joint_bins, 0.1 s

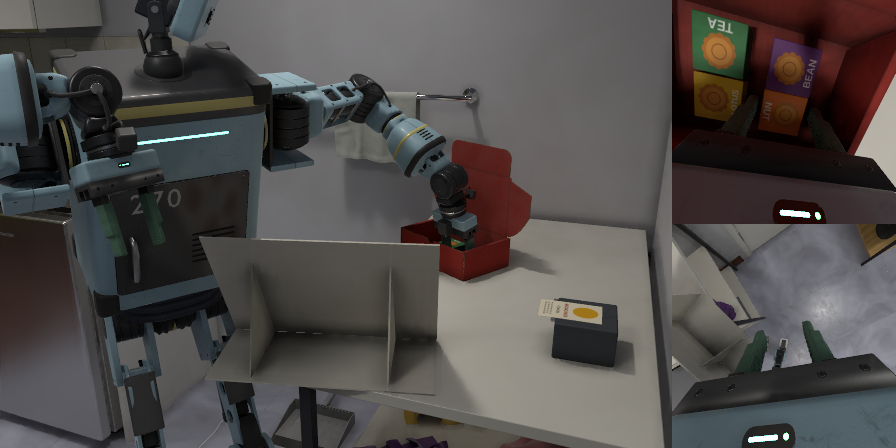R joints 133 47 -93 135 96 -83 69, 370 -149 339, 32 9 -94, 32 -95 1, 51. L joints 99 124 -121 103 70 -51 82, 83 705 35, -2 22 -97, 100 6 -1, 70. Torso joints 478. Base. Camera 1226 -331 641, -82 48 -32, 51 86 -3

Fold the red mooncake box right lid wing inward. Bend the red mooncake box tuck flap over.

128 127 128 127 128 128 128 118 124 134 142 135 133 118 124 163 128 128 128 128
